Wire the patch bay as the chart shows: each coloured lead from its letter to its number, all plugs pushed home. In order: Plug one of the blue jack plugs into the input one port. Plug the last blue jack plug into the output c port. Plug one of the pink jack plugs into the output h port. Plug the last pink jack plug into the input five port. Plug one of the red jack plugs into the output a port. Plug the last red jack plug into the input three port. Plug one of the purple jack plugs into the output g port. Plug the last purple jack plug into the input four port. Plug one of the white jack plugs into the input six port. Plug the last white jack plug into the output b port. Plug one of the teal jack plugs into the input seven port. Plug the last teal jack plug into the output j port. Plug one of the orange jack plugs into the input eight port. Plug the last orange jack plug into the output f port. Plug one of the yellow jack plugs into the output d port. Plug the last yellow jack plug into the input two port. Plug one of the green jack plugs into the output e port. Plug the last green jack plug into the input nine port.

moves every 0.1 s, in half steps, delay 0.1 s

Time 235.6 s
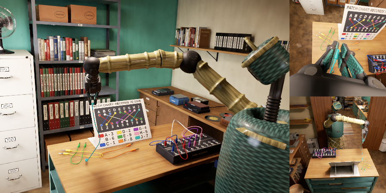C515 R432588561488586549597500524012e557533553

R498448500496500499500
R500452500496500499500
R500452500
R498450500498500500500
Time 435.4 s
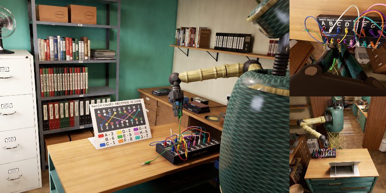C515 R563629622512589456596501528012e671549624

R557560525477500492500
R544554519479500493500
R532546513483500493500
R523538510486500496500
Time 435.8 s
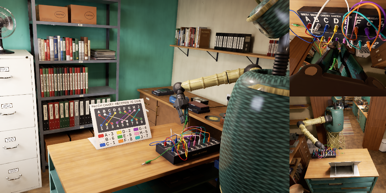C515 R573641627517580442596500527012e671554625

R513526506490500498500
R508514501494500499500
R502504498
hold
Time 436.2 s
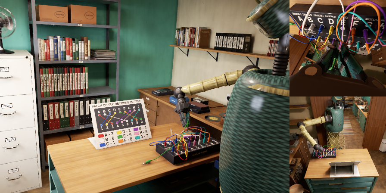C515 R575645628517576438596501527012e670555625

hold
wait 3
R498498498
hold
hold
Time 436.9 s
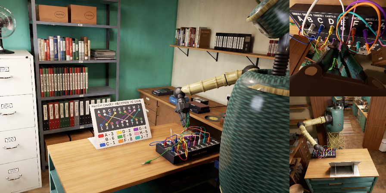C515 R575645628517577438596500527012e670555625

hold
R501502504
R502506510
R505514521
R508520530
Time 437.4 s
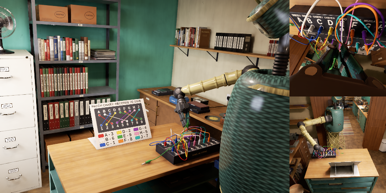C515 R576647631517576438596500527012e669555626

R507524531
R507526533
R508532530
R507536521e483512505
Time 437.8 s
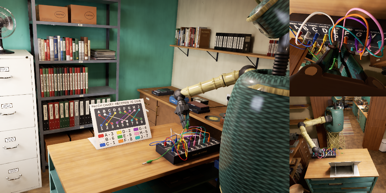C515 R578653638517576438596500527012e665556627

R503538509e487514504
R499536494
R494520475
R488504460
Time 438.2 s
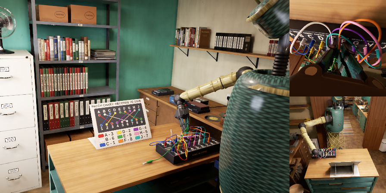C515 R577661637518576438596500528012e662558627

R485498453
R485498453500500498500
R487498455
R488498460
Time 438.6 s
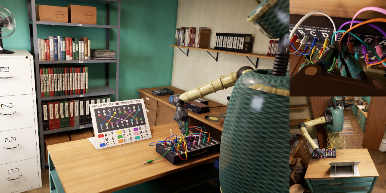C515 R574661627519576438596499528012e663557627

R490498470
R495498481
R498500490
R499500496
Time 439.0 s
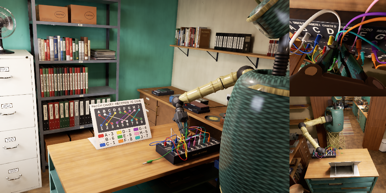C515 R573661623518576438596499528012e663557627

R501498506
R504498515
R506500523
R510500528
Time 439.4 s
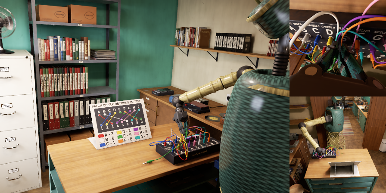C515 R574661626518576438596500528012e662557627

R506498523
R504498515
hold
hold
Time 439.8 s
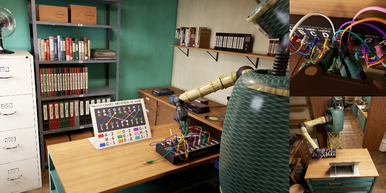C515 R575661630518576438596500528012e662557627

hold
R502500500
hold
R502502500
R500504500
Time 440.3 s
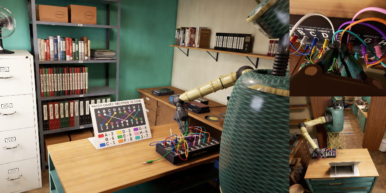C515 R575661630518576438596500528012e662557627

R500506498
R500506498
R500504498
R498504500
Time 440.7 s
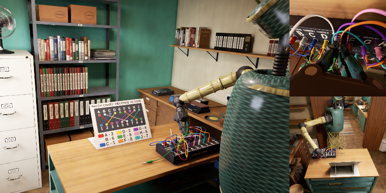C515 R576662630518576438596499528012e662558627

R498506500
R498506498502500502500
hold
hold
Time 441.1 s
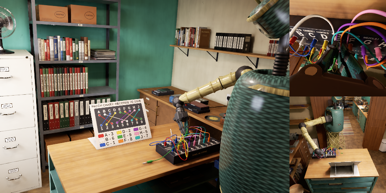C515 R575662630519576438596500528012e661558627

R500504500
R500500500e512506498
R502500500
R502502500
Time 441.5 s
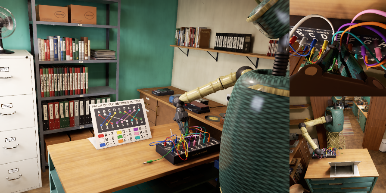C515 R575662630518576438596500528012e663558627

R500506498
R500508498
R500510498
hold
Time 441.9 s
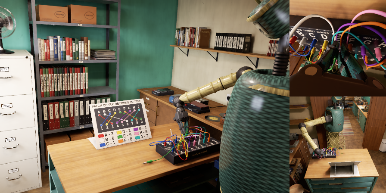C515 R576662631518576438596500528012e662558627

hold
R502508498
R502502498
R500498498
R500494498
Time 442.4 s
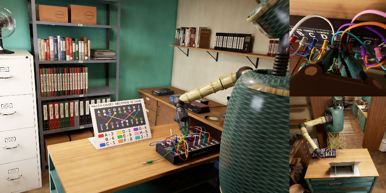C515 R576662631518576438596500528012e663558627

R501492496
R499494492
R499498492
R499502496
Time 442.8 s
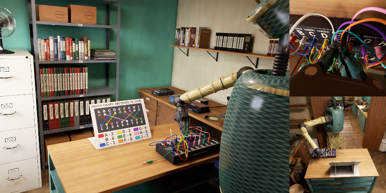C515 R576662630518577438596500528012e664558627

R500506500
R500508500
R498506498
R500508498
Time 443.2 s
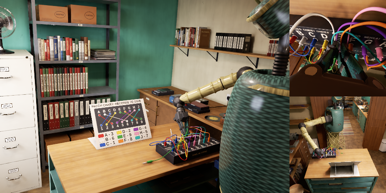C515 R576663630518576438596500528012e663558627

hold
R500502500
hold
hold
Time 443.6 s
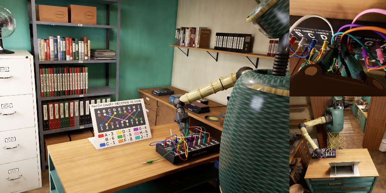C515 R576664630518577438596500528012e662559627

R500500500496500497500
R498500502494500497500
hold
R500498500498500500500
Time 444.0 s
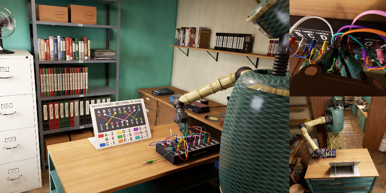C515 R575664630519575436596500528012e660559628

hold
hold
R500498498502498500500
R500500500512498504500
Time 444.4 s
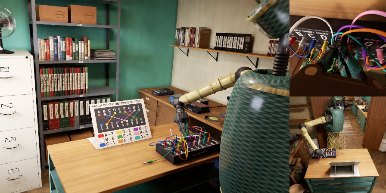C515 R576664630518575436596500528012e661559628

R500500500523500506500
R500500500531500507500
R500500498533500509500
R500502500533500509500
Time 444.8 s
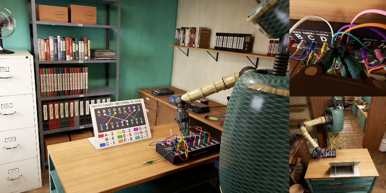C515 R575664630514587452596500528012e669558626

R502504500533500509500
R502506500533500509500
R502508500533500509500
R500510500531500509500
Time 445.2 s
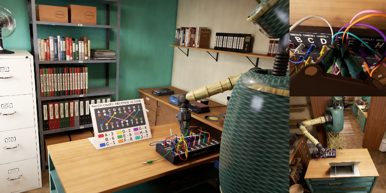C515 R575663629508596474596500528012e679559623

R502512500523500506500
R502514502514500504500
R502520502
R501524504504500501500
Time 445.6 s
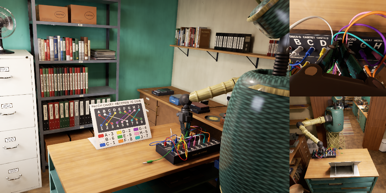C515 R575664629504599483596501528012e682560622

R501526504
R501524504
R501524504
hold
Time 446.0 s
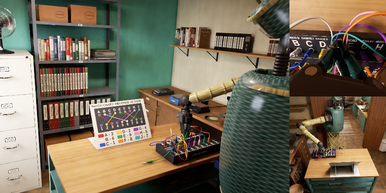C515 R575666629504599484596500528012e681560622

hold
hold
hold
hold
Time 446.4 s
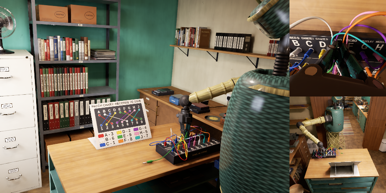C515 R575666629504599483596500528012e681560622

hold
R501524504
Re502510500
R501526504
R503528505
hold
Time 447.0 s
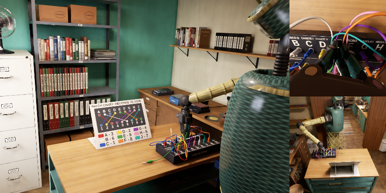C515 R575666629505598483596500528012e681561622

R501530504
hold
R499502504500500500500
R502498502502500500500
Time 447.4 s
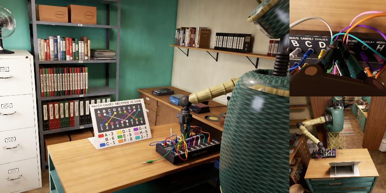C515 R575667629505598483596500528012e681561622

hold
R500498502
hold
hold
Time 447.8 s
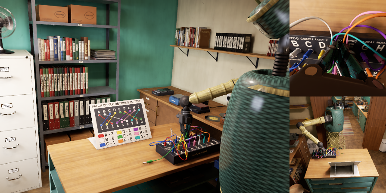C515 R575667629504599484596501528012e682561622

R500500500
hold
hold
hold
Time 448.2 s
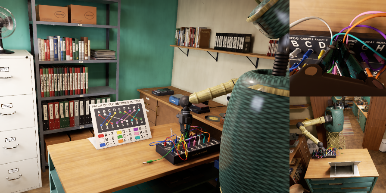C515 R575667629504599484596501528012e682561622

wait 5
R500500500500500500511
hold
R500500498
hold
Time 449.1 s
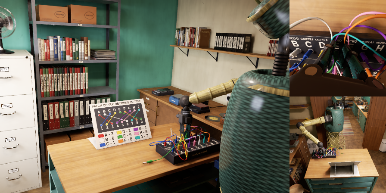C515 R575667629504599484596501528023e682561622

R500494500
R499484504502500498500
R497466508504500499500
R493444507504498499500
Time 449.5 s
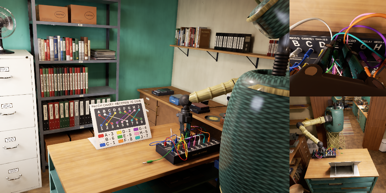C515 R575663630505599485596500528023e683561622

R486424500504492501500
R474408486508484503500
R463412468514472504500
R451430448517462505500
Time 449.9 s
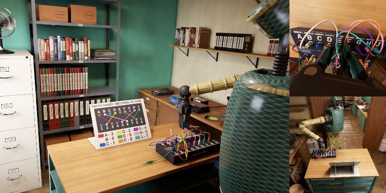C515 R570645628504600492592500540024e684558621

R443450436519454509507
R439468434520450513500e466478509
R439478436520450517500e469480507
R441488436517448519500e467482507
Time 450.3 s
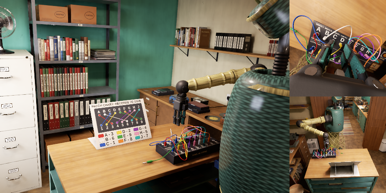C515 R557636613494600508571499570031e677551623

R439492438515446521500
R439494438513446522500
R441496440510448524500
R441498440508448528500
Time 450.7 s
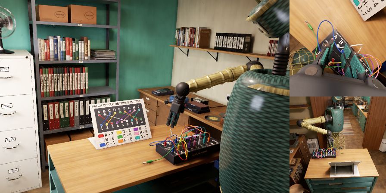C515 R544635600475596512538498593031e670548624

R441500440506446529500
R441502440504446529500
R439508438500446528500e477510505
R437518439498446528500e470512508
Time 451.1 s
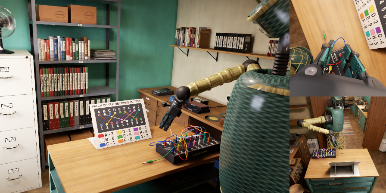C515 R530635586453588500497498600031e665547625

R438534444496452526500e460512512
R442556446492458523500
R450580456493466519500
R464598470496478514500
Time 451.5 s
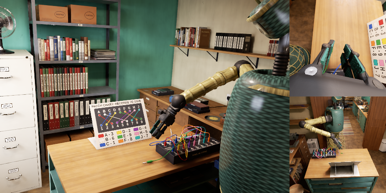C515 R518647574443580480466498594031e651550628

R478604482497488508500e430520509
R491600493e430508505
R496586497e443512503
R498572500500500500500e463532502
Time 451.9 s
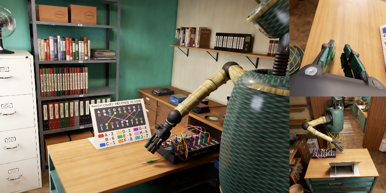C515 R514668571442577476460499592031e635553629

R500552502e485534504
R502532500
R500514500500500502500
R500506500
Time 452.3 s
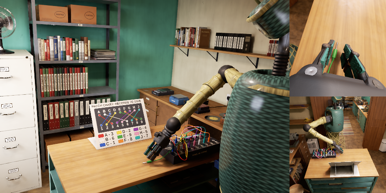C515 R514676571441577475460499592031e633559629

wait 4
R500500500
hold
hold
hold
R499502496
